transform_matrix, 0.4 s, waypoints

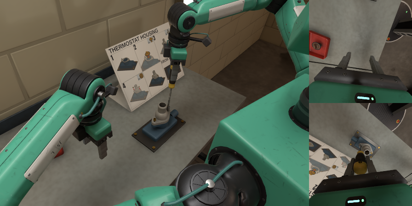R 488 -20 270, 1 1 -100, -85 53 -1, 33. L 376 338 221, 1 0 -100, -97 -25 -1, 60. Base. Camera -11 444 738, 58 -46 -67, -57 -82 6
right matrix: -0.526 -0.851 0.014 0.488 -0.851 0.526 0.010 -0.020 -0.016 -0.007 -1.000 0.270; gripper: 0.033
left matrix: 0.249 -0.968 0.011 0.376 -0.968 -0.249 -0.002 0.338 0.005 -0.010 -1.000 0.221; gripper: 0.060
base: 0.000 0.000 0.000

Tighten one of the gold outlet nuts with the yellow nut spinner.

right matrix: -0.994 -0.110 0.003 0.488 -0.110 0.994 0.007 -0.021 -0.003 0.007 -1.000 0.270; gripper: 0.000
left matrix: 0.249 -0.968 0.011 0.376 -0.968 -0.249 -0.003 0.338 0.005 -0.010 -1.000 0.221
